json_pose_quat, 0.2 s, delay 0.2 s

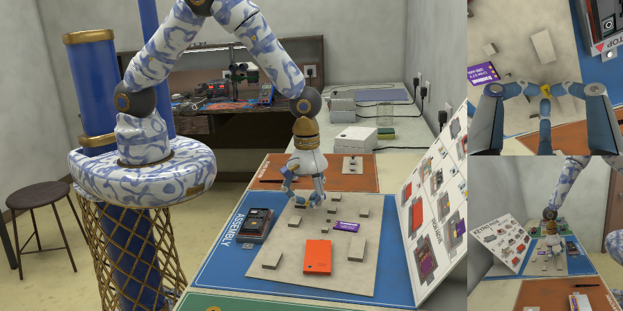R 464 204 26, 0 0 -100, -91 40 0, 19, tips 0 -18 133, 15 9 132, -15 9 132. Base. Camera 1035 -498 474, -73 61 -32, 66 74 -10
{"arm": {"position": [0.464, 0.204, 0.026], "rotation": [0.000, -0.546, 0.838, 0.000], "gripper": 0.019, "thumb": [0.000, -0.018, 0.133], "index": [0.015, 0.009, 0.132], "middle": [-0.015, 0.009, 0.132]}, "base": [0.000, 0.000, 0.000]}

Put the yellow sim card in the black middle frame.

{"arm": {"position": [0.450, 0.141, 0.049], "rotation": [0.001, -0.536, 0.844, 0.000], "gripper": 0.016, "thumb": [0.000, -0.016, 0.132], "index": [0.014, 0.009, 0.131], "middle": [-0.015, 0.009, 0.131]}}
